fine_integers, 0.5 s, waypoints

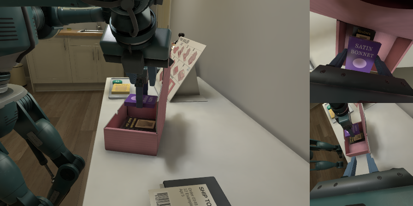R 579 -223 1056, -3 64 -77, 100 0 -3, 30. L 529 10 914, 0 0 -100, 1 -100 0, 79. Base. Camera 667 -641 1179, -13 91 -39, 99 16 3
57889,-22320,105620,-18160,-18028,-6228,3042,52919,993,91364,-31371,-190,4,7856,0,0,0

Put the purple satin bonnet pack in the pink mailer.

57887,-22364,105572,-18156,-18021,-6232,3042,53312,1098,85547,-31378,-199,-16,7667,0,0,0
